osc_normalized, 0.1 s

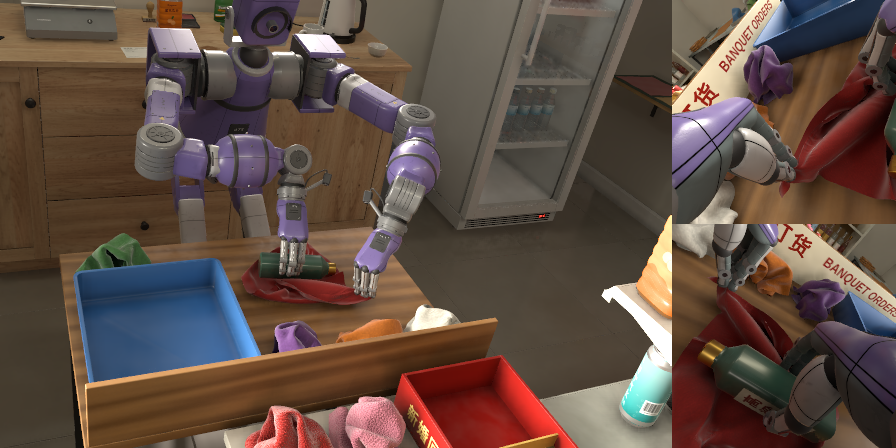R 525 -2 39, 0 0 -100, 97 -25 0, 53, tips 15 16 124, 21 82 125, 4 85 125, -13 86 122. L 660 106 48, 0 0 -100, -64 77 0, 0, tips 13 -41 125, 21 -51 126, 3 -48 126, -12 -47 121. Base. Camera 1686 -533 927, -75 40 -52, 38 91 16

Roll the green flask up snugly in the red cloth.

[0.000, -0.001, -0.004, 0.000, 0.000, 0.000, -0.28, 0.000, 0.000, 0.000, 0.000, 0.000, 0.000, 0.000, 0.000, 0.000, 0.000, 0.000, 0.000, 0.000, 0.000, 0.000, 0.000, 0.000, 0.000, 1.00, 0.000, 0.000, 0.000, 0.000, 0.000, 0.000, 0.000, 0.000, 0.000, 0.000, 0.000, 0.000, 0.000, 0.000, 0.000]
